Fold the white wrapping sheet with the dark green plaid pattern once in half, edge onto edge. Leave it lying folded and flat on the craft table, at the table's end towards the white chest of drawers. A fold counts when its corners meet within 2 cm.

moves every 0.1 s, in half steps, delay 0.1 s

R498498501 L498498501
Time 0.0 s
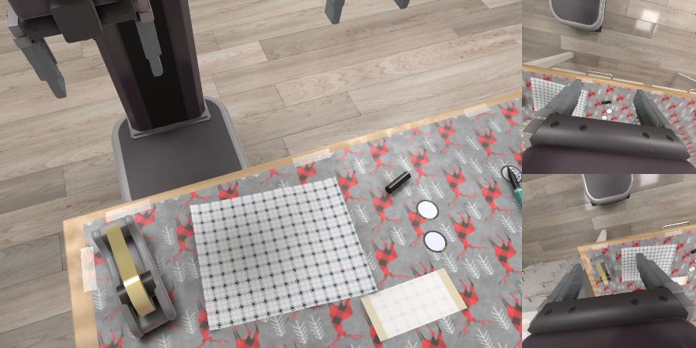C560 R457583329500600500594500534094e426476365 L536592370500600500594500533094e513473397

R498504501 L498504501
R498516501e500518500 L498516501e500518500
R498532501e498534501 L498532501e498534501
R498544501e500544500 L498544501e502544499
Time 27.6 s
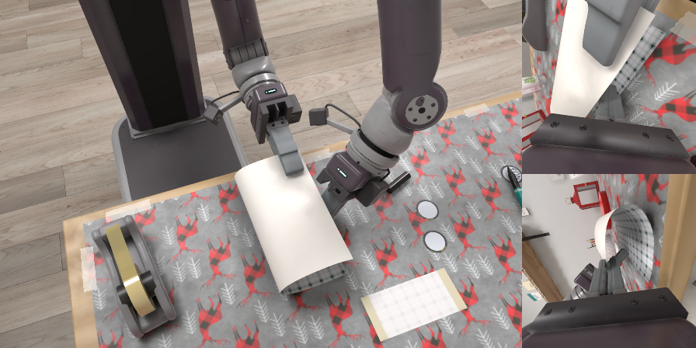C560 R513628325534514407495599513006e472555384 L520643311456582463563558552000e524539368

hold
hold
hold
hold
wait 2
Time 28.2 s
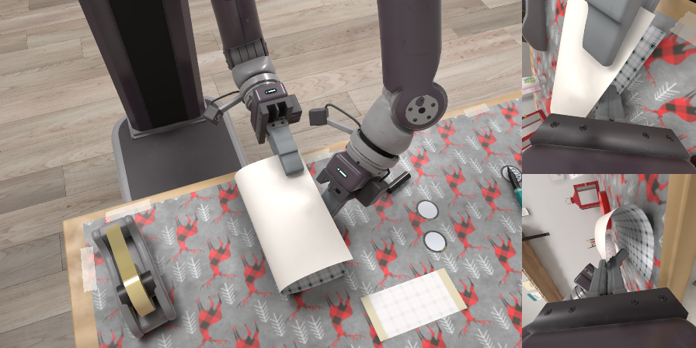C560 R513628325534514407495599513006e472555384 L520643311456582463563558552000e524539368

hold
hold
hold
hold
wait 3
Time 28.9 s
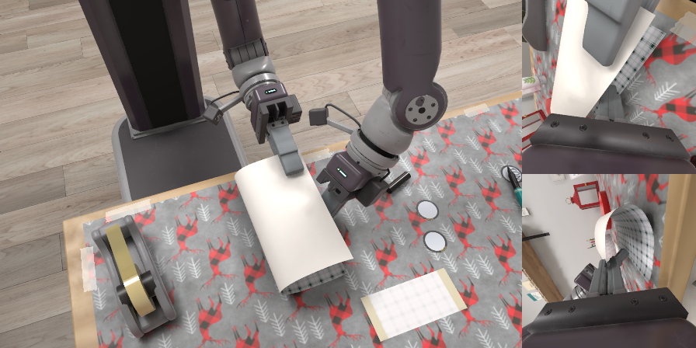C560 R513628325534514407495599513006e472555384 L520643311456582463563558552000e524539368

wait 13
L500490503
R496500501 L508472509502500499500
R494502502 L527454514503498497500
R494508502 L544444519505494496500
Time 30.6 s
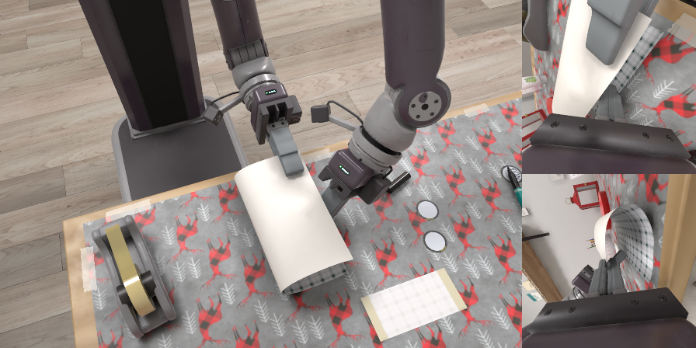C560 R513629325534514407495599513006e472555384 L521641312456582463563557553000e524537368

R496520501 L550440521508488491500
R497530500503500500500 L545442517511486488500
R496538501504500502500 L512442506514484489500
R496542501504500502500 L475444495514482489500
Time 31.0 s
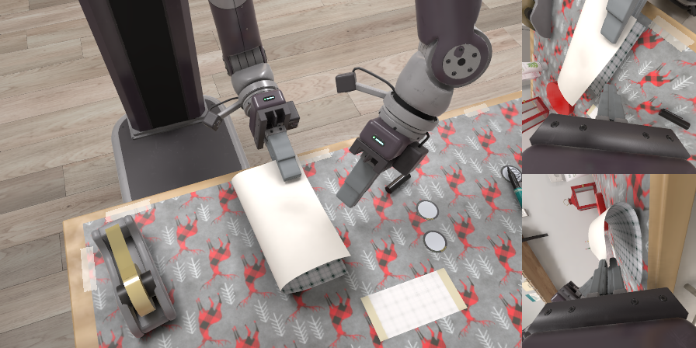C560 R512634325533515407495599514006e472561384 L532627316465587465561549562000e524522374

R496532501 L435456493511484488500
R496518501503498500500 L409472499511488491500
R497512503 L401494505508490494500
L407512509506494495500
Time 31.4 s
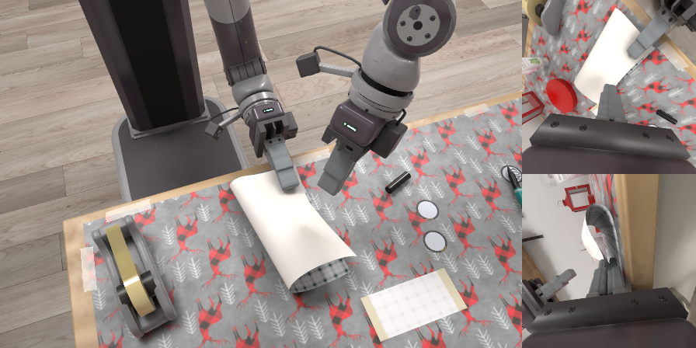C560 R512639325533516407495599515006e472565384 L520619315475592469557540572000e514513373

L414526511505496496500
L419532511503496497500
L433532513503496500500
L449524510503496500500
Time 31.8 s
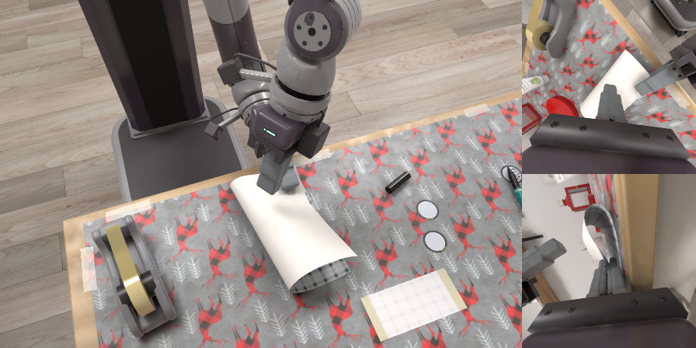C560 R512639325533515407495599515006e471565384 L501624317480594471555535576000e502512371

L471512506
hold
hold
hold
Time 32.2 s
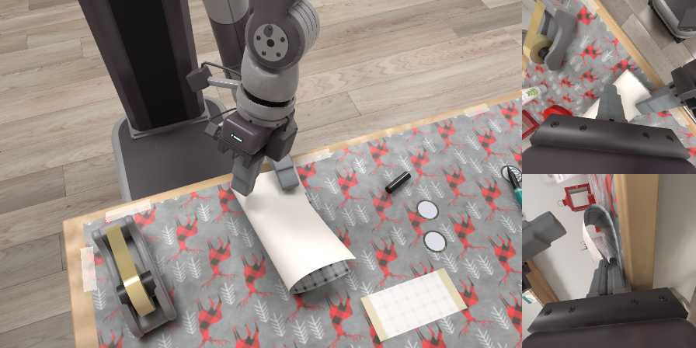C560 R512639325534515407495599515006e472565384 L494628318481594472554534577000e497513369

L500500500
hold
hold
hold
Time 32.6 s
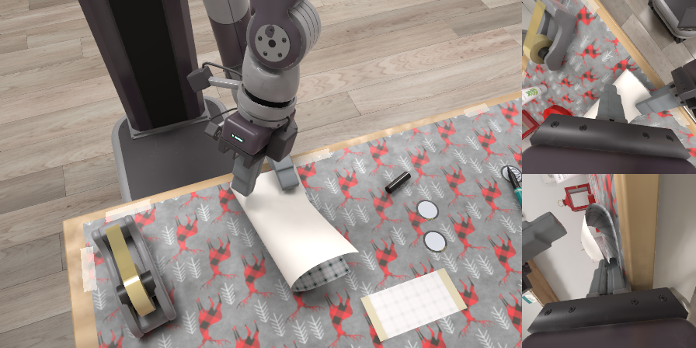C560 R512639325534515407495599515006e472565384 L494628318480594472554534577000e498513369

hold
hold
hold
hold
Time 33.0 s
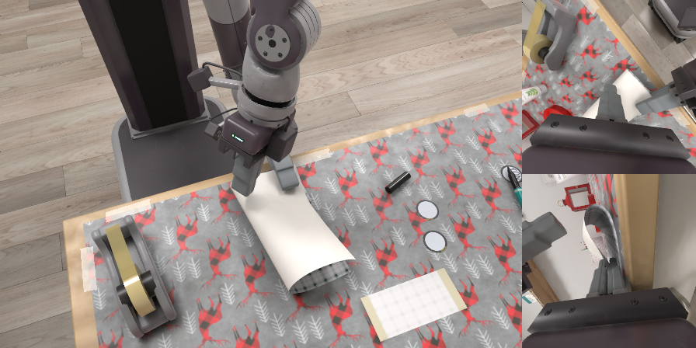C560 R512639325534516407495599515006e472565384 L494628318480594472554534577000e498513369

hold
hold
hold
hold
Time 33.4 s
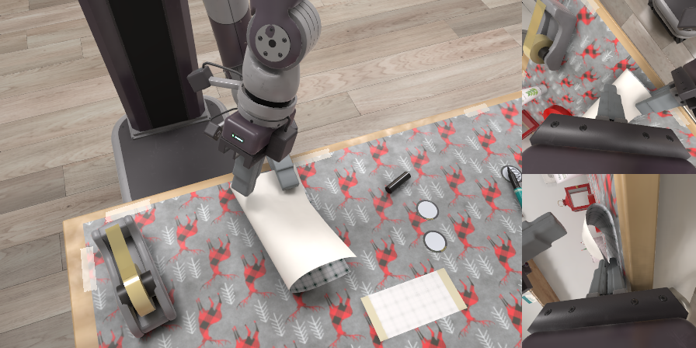C560 R512639325534515407495599515006e472565384 L494628318480594472554534577000e498513369

hold
hold
hold
hold
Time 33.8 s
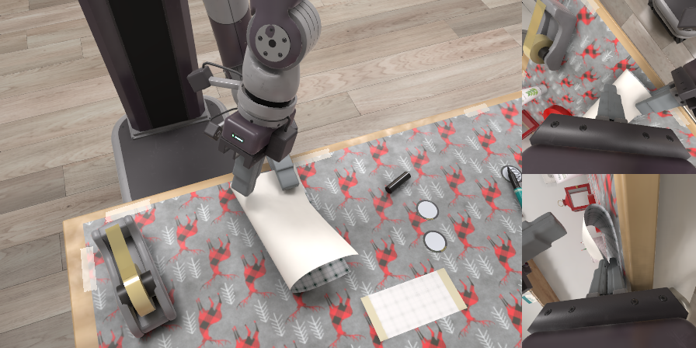C560 R512639325534515407495599515006e472565384 L494628318480594472554534577000e498513369

hold
hold
hold
hold
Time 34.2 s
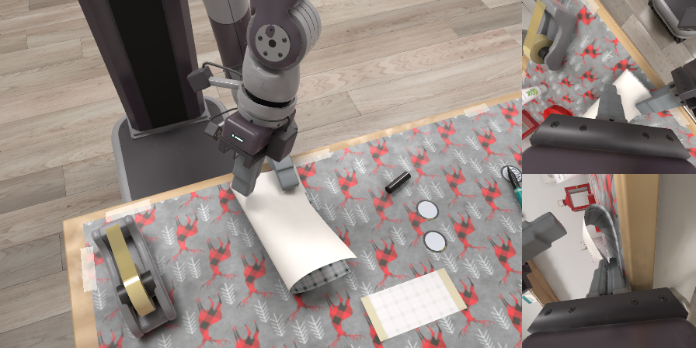C560 R512639325534515407495599515006e472565384 L494628318480594472554534577000e498513369

hold
hold
hold
hold
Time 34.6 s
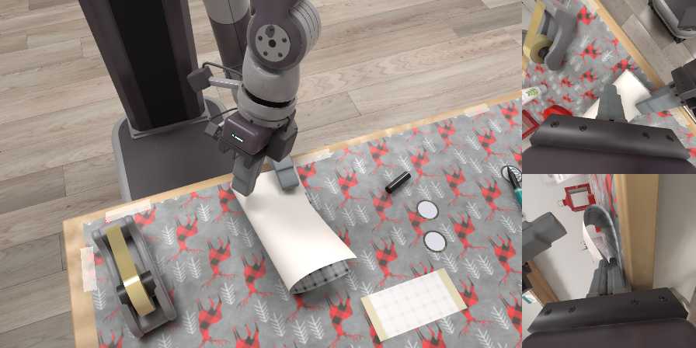C560 R512639325534515407495599515006e472565384 L494628318480594472554534577000e498513369

hold
hold
hold
hold
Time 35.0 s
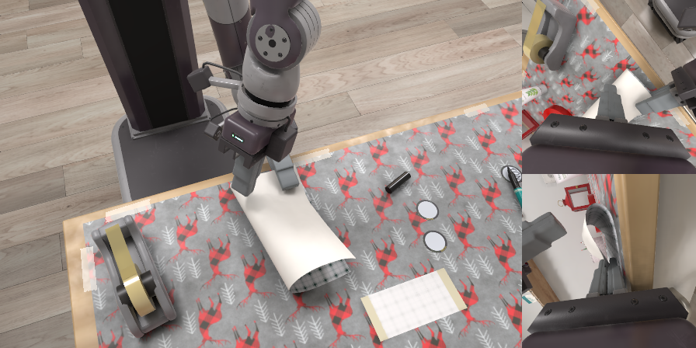C560 R512639325534515407495599515006e472565384 L494628318480594472554534577000e498513369

hold
hold
hold
hold
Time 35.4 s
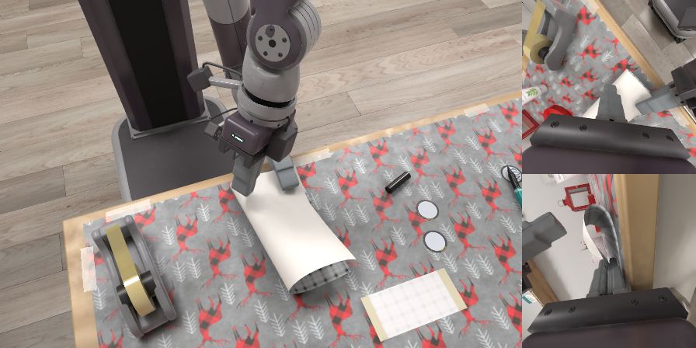C560 R512639325534516407495599515006e472565384 L494628318480594472554534577000e498513369

hold
hold
hold
hold
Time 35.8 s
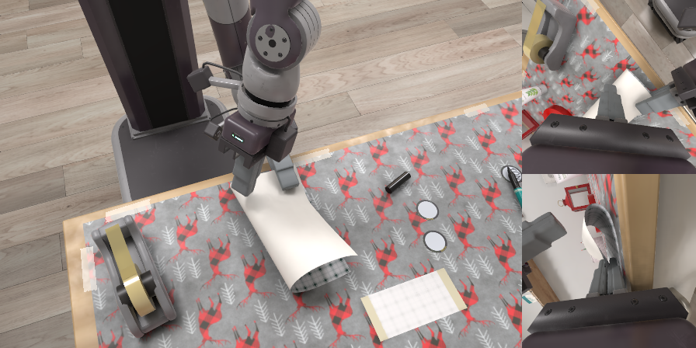C560 R512639325534515407495599515006e472565384 L494628318480594472554534577000e498513369

hold
hold
hold
hold
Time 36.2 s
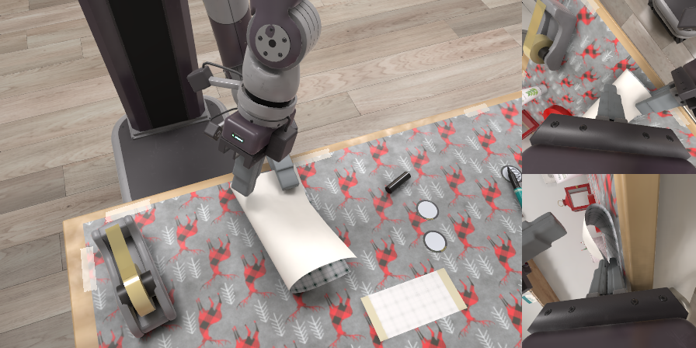C560 R512639325534516407495599515006e472565384 L494628318480594472554534577000e498513369

hold
hold
hold
hold
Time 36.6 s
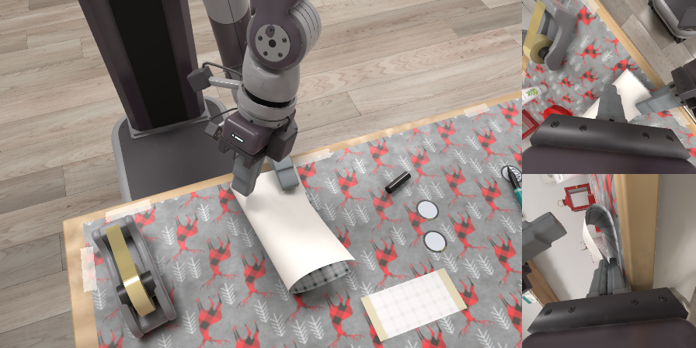C560 R512639325534515407495599515006e472565384 L494628318480594472554534577000e498513369

hold
hold
hold
hold
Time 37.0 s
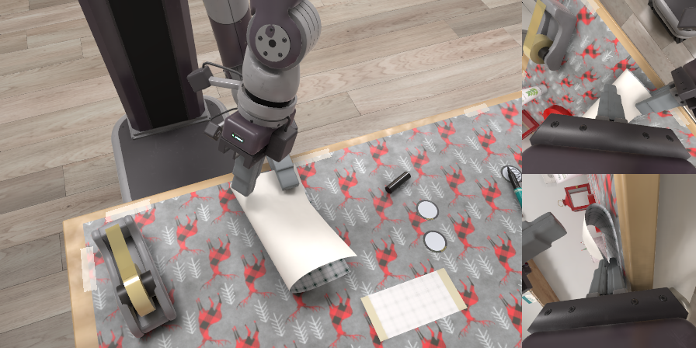C560 R512639325534516407495599515006e472565384 L494628318480594472554534577000e498513369

hold
hold
hold
hold
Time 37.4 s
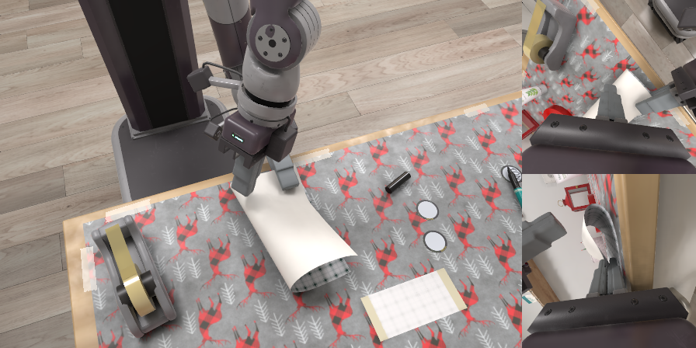C560 R512639325534515407495599515006e472565384 L494628318480594472554534577000e498513369

hold
hold
hold
hold
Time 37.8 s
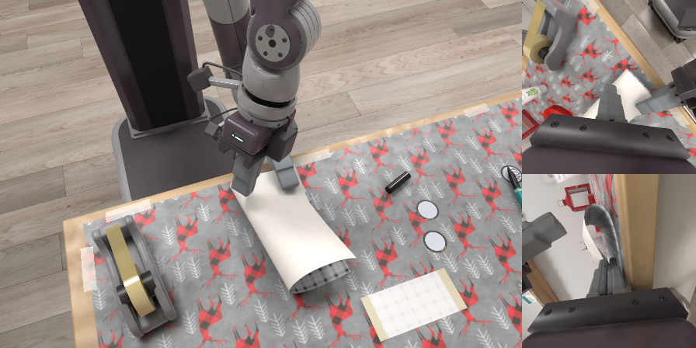C560 R512639325534515407495599515006e472565384 L494628318480594472554534577000e498513369

hold
hold
hold
hold
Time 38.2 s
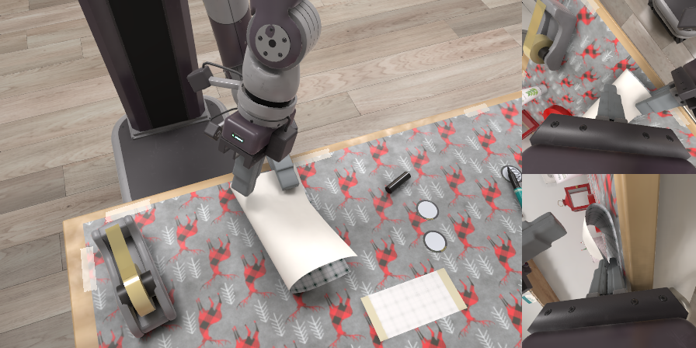C560 R512639325534516407495599515006e472565384 L494628318480594472554534577000e498513369

hold
hold
hold
hold
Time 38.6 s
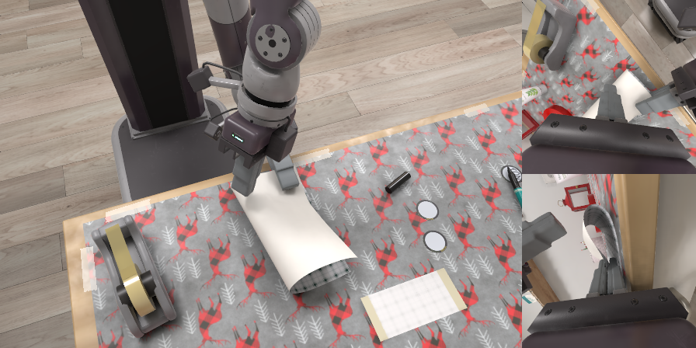C560 R512639325534515407495599515006e472565384 L494628318480594472554534577000e498513369

hold
hold
hold
hold
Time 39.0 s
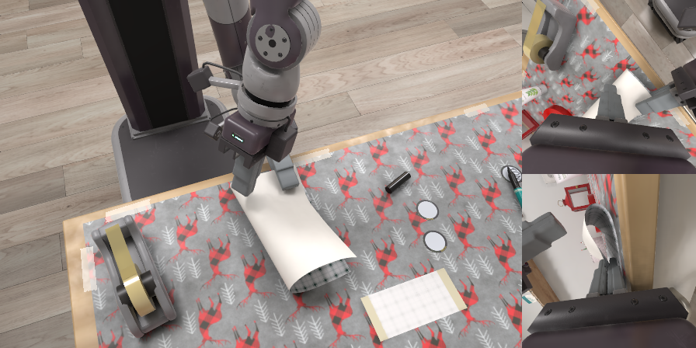C560 R512639325534516407495599515006e472565384 L494628318480594472554534577000e498513369

hold
hold
hold
hold
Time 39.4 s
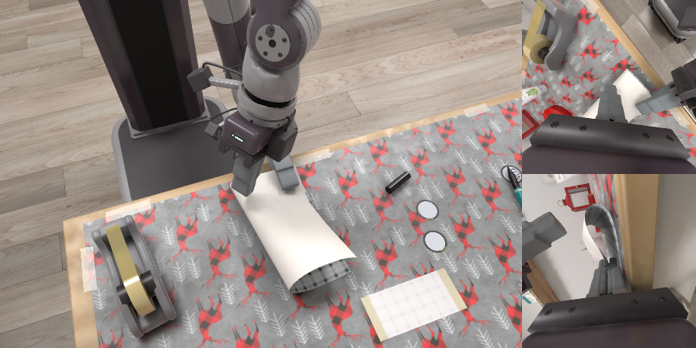C560 R512639325534516407495599515006e472565384 L494628318480594472554534577000e498513369

hold
hold
hold
hold
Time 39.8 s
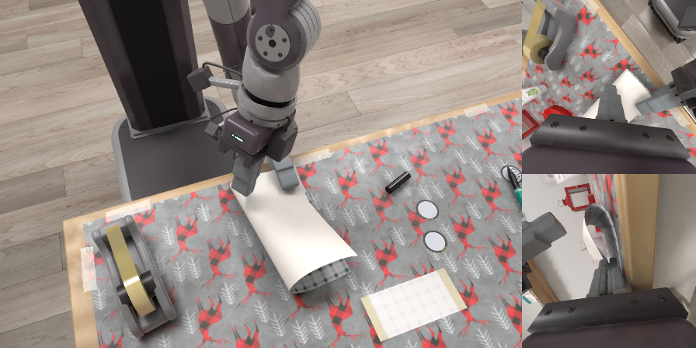C560 R512639325534515407495599515006e472565384 L494628318480594472554534577000e498513369

hold
hold
hold
hold
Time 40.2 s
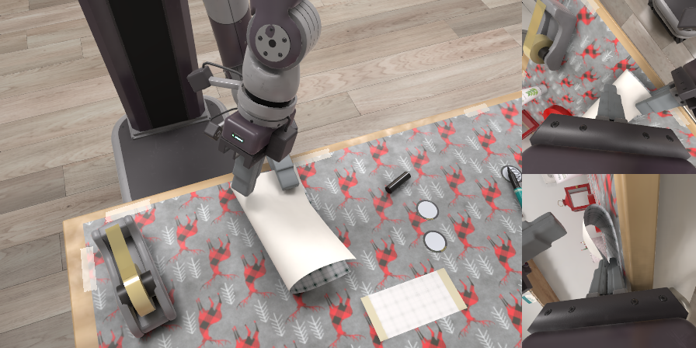C560 R512639325534515407495599515006e472565384 L494628318480594472554534577000e498513369

hold
hold
hold
hold
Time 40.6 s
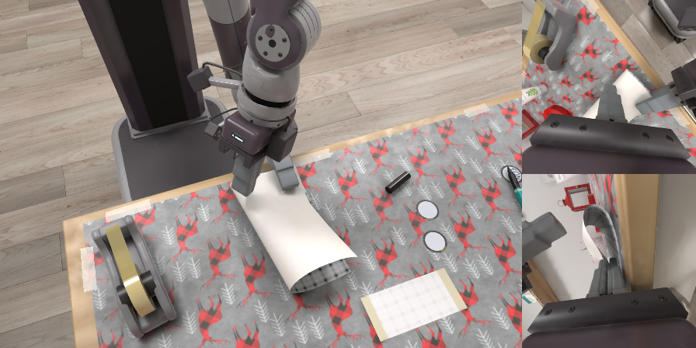C560 R512639325534515407495599515006e472565384 L494628318480594472554534577000e498513369

hold
hold
hold
hold
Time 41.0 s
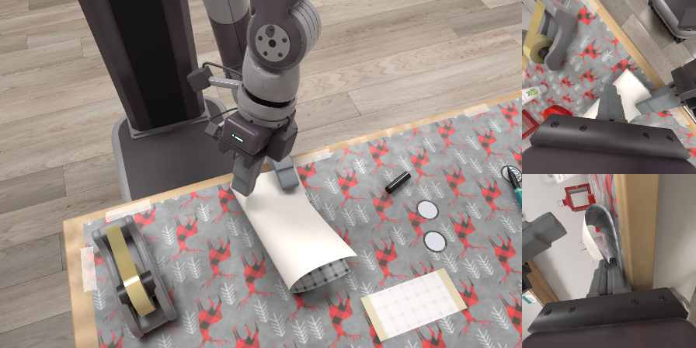C560 R512639325534515407495599515006e472565384 L494628318480594472554534577000e498513369

hold
hold
hold
hold
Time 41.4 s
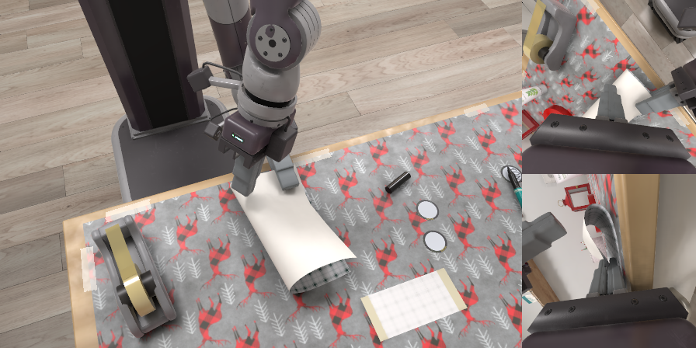C560 R512639325534515407495599515006e472565384 L494628318480594472554534577000e498513369

hold
hold
hold
hold
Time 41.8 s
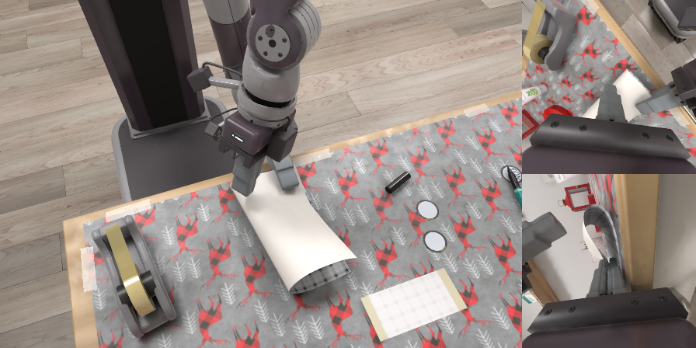C560 R512639325534515407495599515006e472565384 L494628318480594472554534577000e498513369

hold
hold
hold
hold
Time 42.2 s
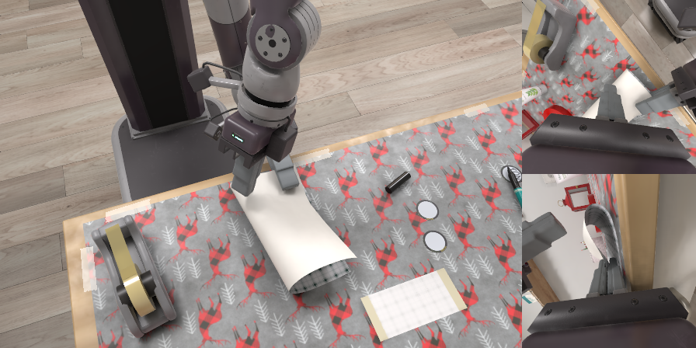C560 R512639325534515407495599515006e472565384 L494628318480594472554534577000e498513369

hold
hold
hold
hold
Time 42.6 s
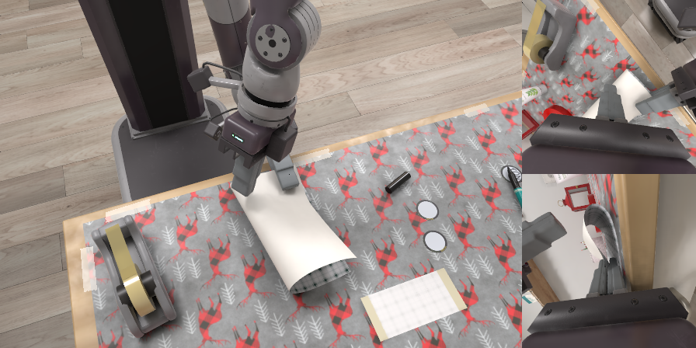C560 R512639325534515407495599515006e472565384 L494628318480594472554534577000e498513369

hold
hold
hold
hold
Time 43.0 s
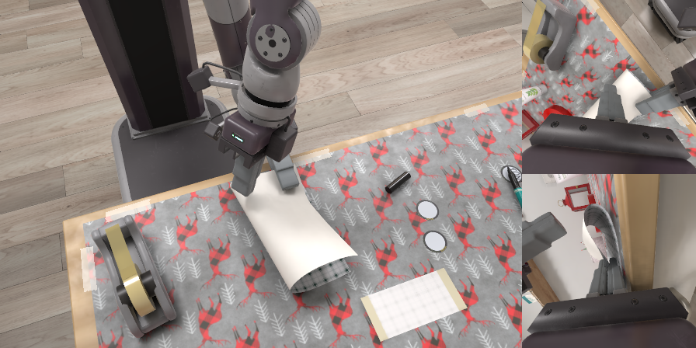C560 R512639325534515407495599515006e472565384 L494628318480594472554534577000e498513369

hold
hold
hold
hold
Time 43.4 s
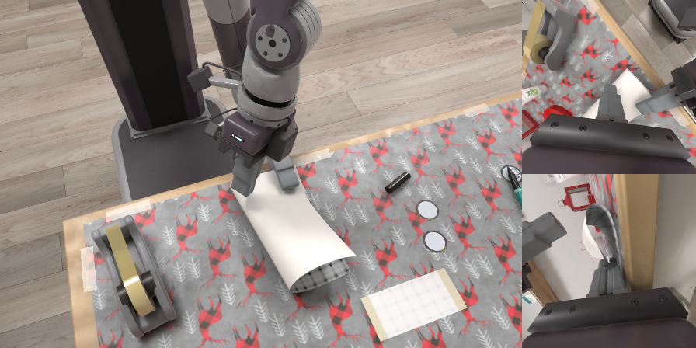C560 R512639325534515407495599515006e472565384 L494628318480594472554534577000e498513369

hold
hold
hold
hold
